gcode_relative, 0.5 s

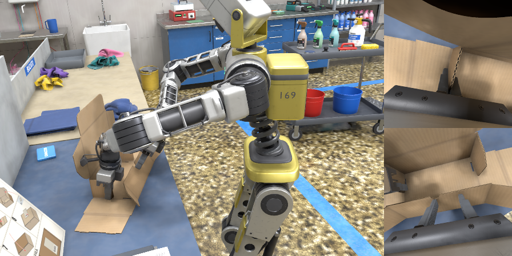R 426 -32 64, 53 -1 -85, -2 -100 0, 50. L 509 115 16, 18 -1 -98, -2 -100 0, 2. Base. Camera 89 1034 703, 12 -90 -42, -99 -11 -5

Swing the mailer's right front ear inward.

T1 G91 G1 X-69.8 Y-87.7 Z-15.4 A0.5 B24.9 C-0.3 S0.4
T2 G91 G1 X0.0 Y0.0 Z0.0 A0.0 B0.0 C0.0 S0.2
